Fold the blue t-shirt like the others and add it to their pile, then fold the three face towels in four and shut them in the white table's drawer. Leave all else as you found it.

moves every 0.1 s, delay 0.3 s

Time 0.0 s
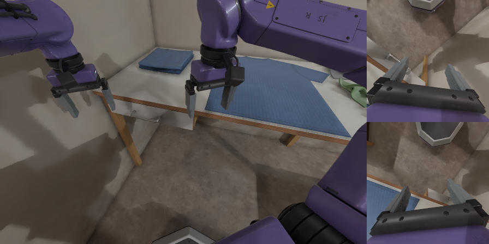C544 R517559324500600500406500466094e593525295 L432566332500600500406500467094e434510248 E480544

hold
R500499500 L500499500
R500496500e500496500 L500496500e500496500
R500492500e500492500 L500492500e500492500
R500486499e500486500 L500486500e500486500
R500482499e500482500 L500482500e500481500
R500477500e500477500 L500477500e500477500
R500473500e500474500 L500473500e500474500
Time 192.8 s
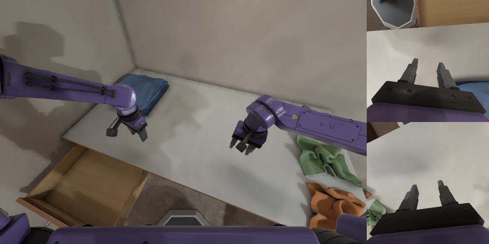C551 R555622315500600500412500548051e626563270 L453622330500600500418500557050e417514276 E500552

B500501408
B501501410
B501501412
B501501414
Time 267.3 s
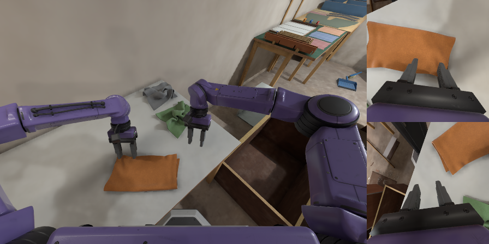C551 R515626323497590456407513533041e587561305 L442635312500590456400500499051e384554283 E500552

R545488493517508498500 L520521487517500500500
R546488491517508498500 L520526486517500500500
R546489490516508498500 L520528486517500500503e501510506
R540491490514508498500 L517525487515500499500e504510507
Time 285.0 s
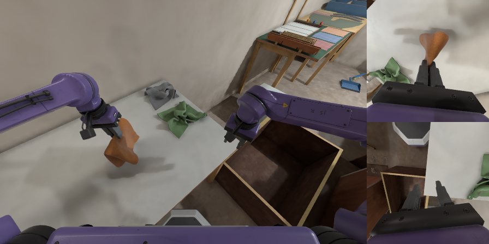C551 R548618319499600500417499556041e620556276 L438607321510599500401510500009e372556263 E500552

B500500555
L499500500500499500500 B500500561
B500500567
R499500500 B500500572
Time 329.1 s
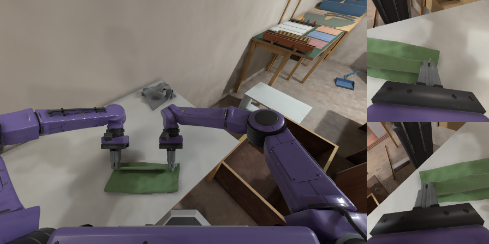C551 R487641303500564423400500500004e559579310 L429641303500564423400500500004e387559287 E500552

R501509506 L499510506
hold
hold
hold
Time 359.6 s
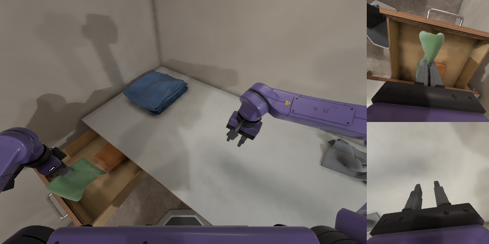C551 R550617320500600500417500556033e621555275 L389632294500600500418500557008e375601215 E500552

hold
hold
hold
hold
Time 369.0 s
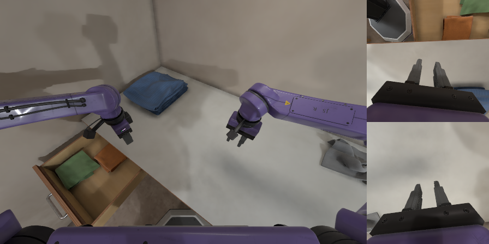C551 R550617320500600500417500556033e621555275 L444619325499600500433499574032e382542273 E500552

hold
L501500500
hold
hold
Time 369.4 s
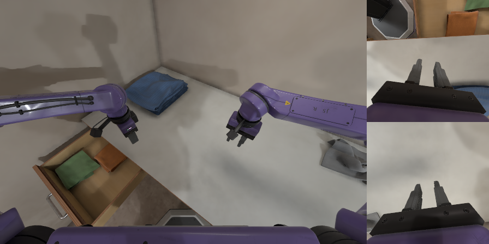C551 R550617320500600500417500556033e621555276 L447619326500600500434501575032e385541275 E500552

B500500495
B500500487
B500500475
B500500464
R502500500 L502500500 B500500454
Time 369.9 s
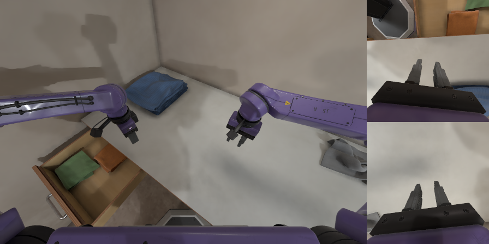C551 R550617320500600500417500556033e621555276 L448620326501600500434501575032e384541275 E500552

B500500446
R501500499 B500500438
R501500499 B500500431
L501499500 B500500425
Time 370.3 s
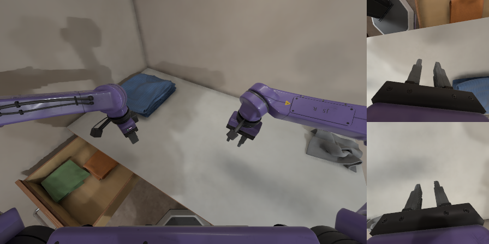C551 R550617320500600500417500556033e620555278 L448620326501600500434501575032e384541273 E500552

B500500420
L501499500501501500500 B500500416
B500500414
L500500500 B500500413
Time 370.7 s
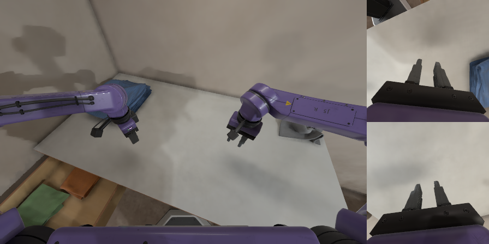C551 R551617320500600500417500556033e620555278 L448620326501600499434501575032e383541272 E500552

L500500500500500500500 B500500413
B500500415
B500500418
B500500422
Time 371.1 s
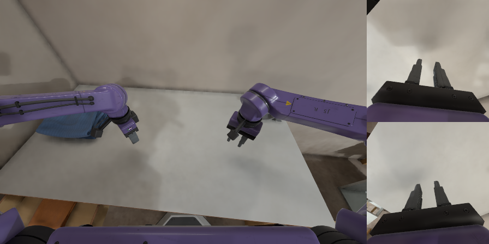C551 R551617320500600500417500556033e619555279 L448619326501600500434500576032e383541272 E500552

B500500427
B500500434
B500500442
L499500500 B500500451
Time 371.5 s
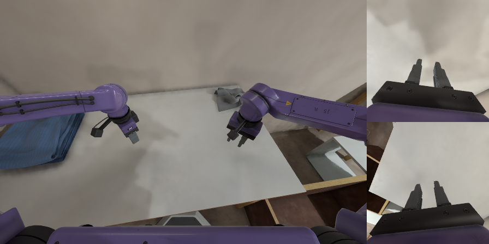C551 R551617320500600500417500556033e620555278 L448619326500600500434500575032e383541272 E500552

B500500461
R499500500 B500500471
L498500499 B500500481
R498500500 B500500491
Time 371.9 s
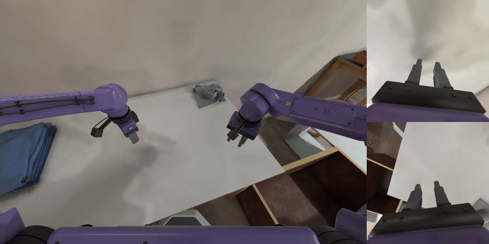C551 R550617320500600500417500556033e620555277 L448619326500600500434500575032e384541274 E500552

B508500498
B522500500
B539500500
R500502506 B551500501
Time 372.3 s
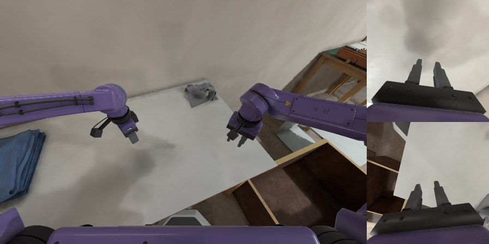C551 R550617320500600500417500556033e621555275 L447619326500600500434500575032e384541275 E500552

B557500501
B556500501
B548500500
B535500500
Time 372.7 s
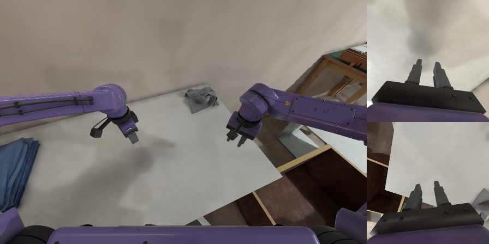C551 R550617320500600500417500556033e621555272 L447619326500600500434500575032e384541272 E500552

B518500500
hold
hold
hold
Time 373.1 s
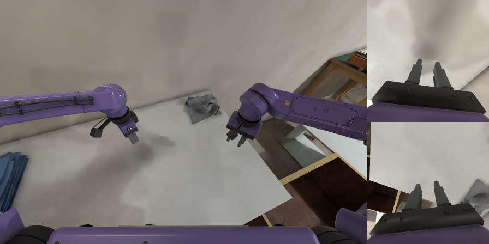C552 R550617320500600499417500556033e621555273 L448620325501600500434501575032e385541273 E500552

hold
hold
hold
hold
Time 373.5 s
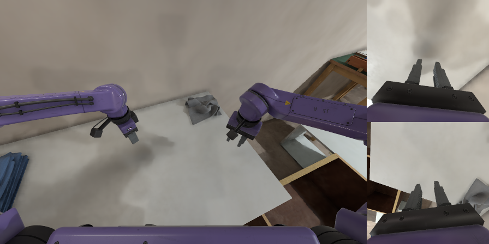C551 R550617321500600500417500556033e621555276 L448619326500600500434500575032e384541276 E500552

hold
hold
hold
R494501508500503500500
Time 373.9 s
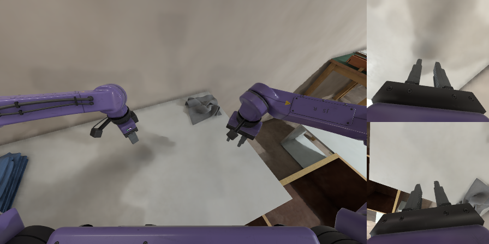C551 R550617320500600500417500556033e621555276 L447619326500600500434500575032e384541275 E500552

R488501516500506500500
R479503529500511500500
R473506539500514500500
R469508545500516500500
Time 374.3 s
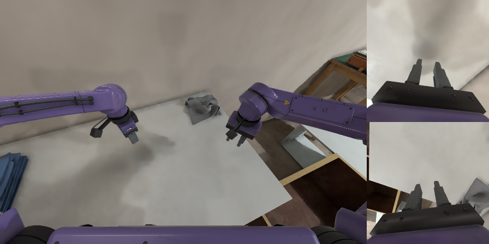C551 R549617321500600500418500557033e621555276 L447620326500600500434500575032e384541275 E500552

R467511546500517500500
R468512546501517500500
R469514545501517500500
R470515545501517501500
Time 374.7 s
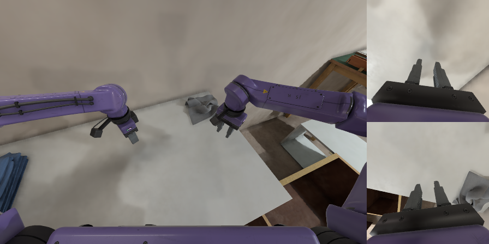C551 R541619334500600499428501569033e612553286 L448620326500600500434500575032e385541275 E500552

R470517545501517501500
R471518545501517501500
R471520545501517500500
R472522545501517500500
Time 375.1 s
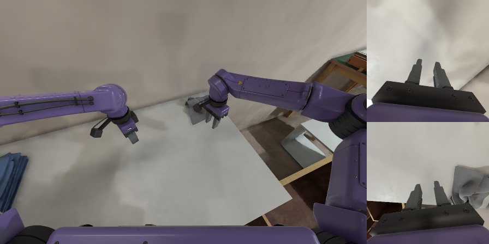C551 R531623349500600499443501582033e598555298 L448620326500600500434500575032e385541275 E500552

R473526544501517500500
R476530541501515500500
R480534536502513500500
R485533528502509500500
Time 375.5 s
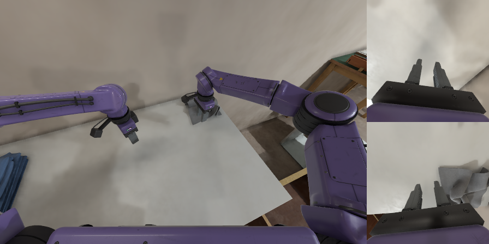C551 R521630363500600499459501591033e583560306 L448620326500600500434500575032e384541275 E500552

R491530519
R495519511
R499510505
hold
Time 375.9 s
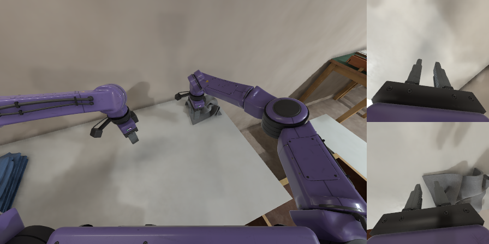C551 R514641375500600499473501596033e566569310 L448620326500600500434500575032e385541275 E500552

hold
hold
hold
R500504500
R500509500
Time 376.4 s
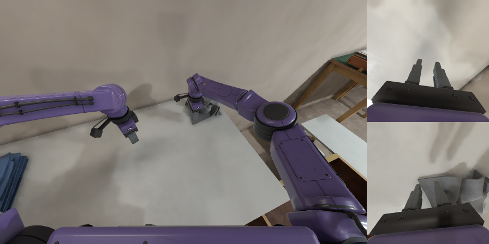C551 R514644377500600500473500596033e562572310 L448620326500600500434500575032e384541275 E500552

R501513501
R501514501
R501514501
R500513500
R500509500
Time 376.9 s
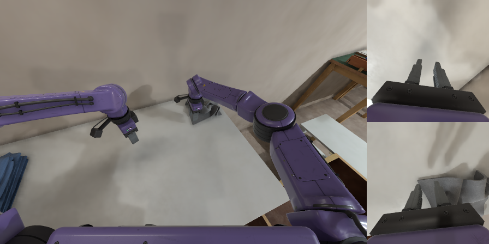C551 R514647377500600500473500596033e562574310 L448620326500600500434500575032e384541275 E500552

R500505500
hold
hold
hold
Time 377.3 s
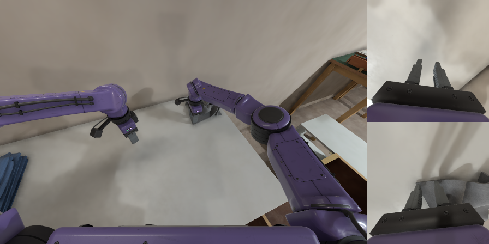C551 R514651377500600500473500596033e561576310 L448620326500600500434500575032e384541275 E500552

R500502500
R500505500
R500507500
R500507500
R500506500
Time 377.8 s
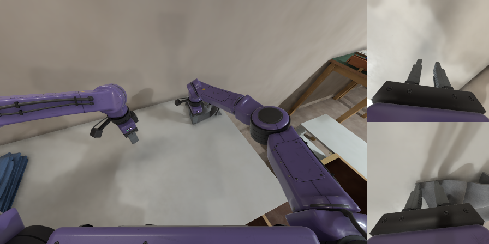C551 R514652377500600500473500596033e560576310 L448620326500600500434500575032e384541275 E500552

R500505500500500500497
R500505500
R500504500
hold
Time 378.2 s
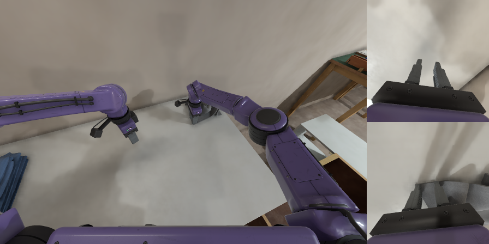C551 R514653377500600500473500596033e560578310 L448619326500600500434500575032e384541275 E500552

hold
R500503500499500500496
hold
hold
R500504500
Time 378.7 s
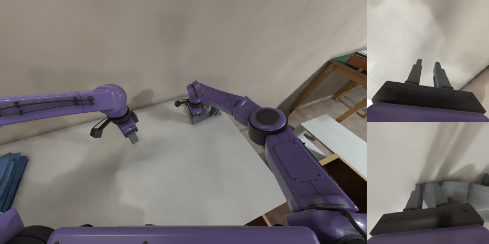C551 R514654377500600500473500596027e560578310 L448620326500600500434500575032e384541276 E500552

R500504500500500500494
hold
R500503500
hold
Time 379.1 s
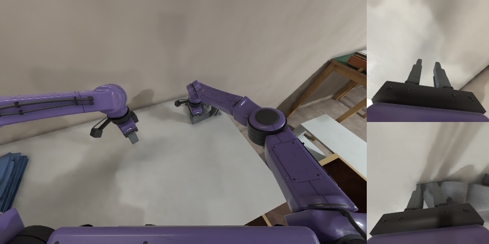C551 R514653377500600500473500596021e559578310 L448619326500600500434500575032e385541275 E500552

R500504500500500500494
hold
hold
R501503500
R501503500500500500495
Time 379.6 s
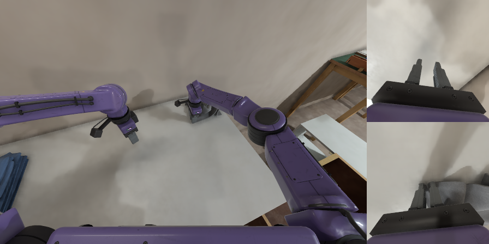C551 R514653377500600500473500596015e559578310 L448619326500600500434500575032e384541275 E500552

hold
R500504500
hold
R500504500499500500497
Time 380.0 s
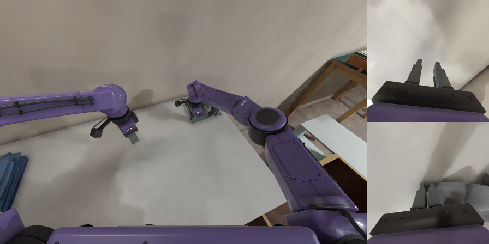C551 R514653377500600500473500596010e560578310 L448619326501600500434500575032e385541275 E500552

hold
hold
R501503500500500500500
hold
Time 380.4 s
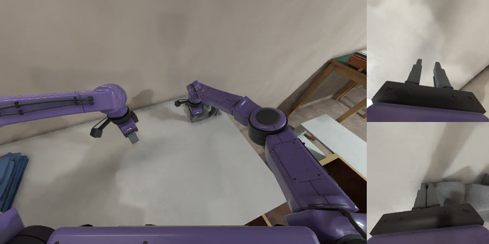C551 R514653377500600500473500596006e559578310 L447619326500600500434500575032e384541276 E500552

R501504500
hold
hold
hold
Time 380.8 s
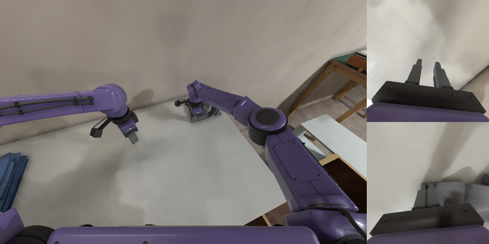C551 R514653377500600500473500596006e560578310 L448619326501600500434500575032e385541275 E500552

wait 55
R501496498
R502491494
R503486488500500499495
R503485482500499499500
R504488476500498500500
R504492472500497500500
